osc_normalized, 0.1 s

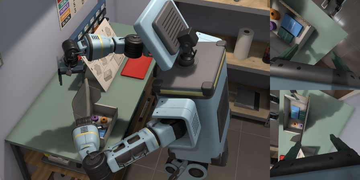R 602 44 304, 10 0 -100, 82 57 8, 99. L 434 219 73, 5 -20 -98, -48 86 -20, 110. Base. Camera -147 1141 1447, 25 -69 -68, -94 -35 1

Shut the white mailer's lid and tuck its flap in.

[-0.021, -0.002, -0.021, 0.000, 0.000, 0.000, -0.80, 0.000, 0.000, 0.000, 0.000, 0.000, 0.000, -1.00, 0.000, 0.000, 0.000]
